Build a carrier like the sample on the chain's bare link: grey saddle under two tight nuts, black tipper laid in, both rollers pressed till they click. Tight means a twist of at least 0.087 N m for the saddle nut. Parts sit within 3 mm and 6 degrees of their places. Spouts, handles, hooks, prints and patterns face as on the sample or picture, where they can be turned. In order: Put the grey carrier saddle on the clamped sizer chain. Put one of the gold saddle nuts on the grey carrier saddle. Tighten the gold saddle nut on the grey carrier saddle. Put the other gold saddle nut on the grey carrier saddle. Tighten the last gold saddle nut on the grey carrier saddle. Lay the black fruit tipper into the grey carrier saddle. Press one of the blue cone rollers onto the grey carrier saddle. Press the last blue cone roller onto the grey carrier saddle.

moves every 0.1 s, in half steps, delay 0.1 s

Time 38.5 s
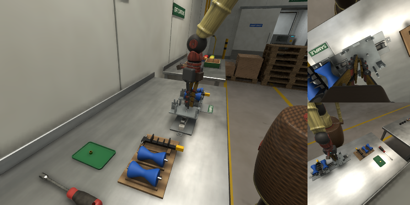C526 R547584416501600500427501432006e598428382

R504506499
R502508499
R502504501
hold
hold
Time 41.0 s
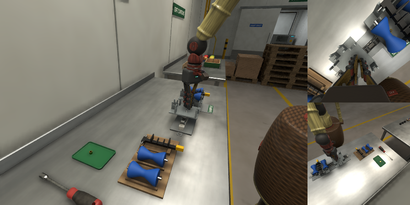C526 R547586417500600500594500533006e598430382

R502496501500616500500
R502496501500616500500
R502496501502614499500
R502498501502614499500
R502496501502616499500
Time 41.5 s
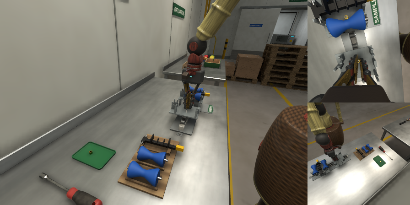C526 R547586416501600500576499435006e598430382

R501496502502616499500
R501496502502614499500
R501496502502610499500
R501496502502592499500
R502496501502568499512
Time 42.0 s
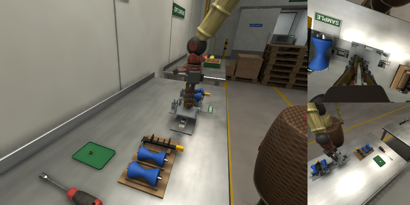C526 R547586416501600499485500401006e598430382

R502496501502538499500
hold
hold
hold
hold
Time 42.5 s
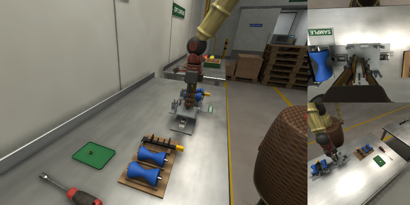C526 R547586416501600500463500407018e598430382

R502496499500494500500
R502498501500464500500
R504498501500430500500
R504496499500404500500
R504496499501392502500
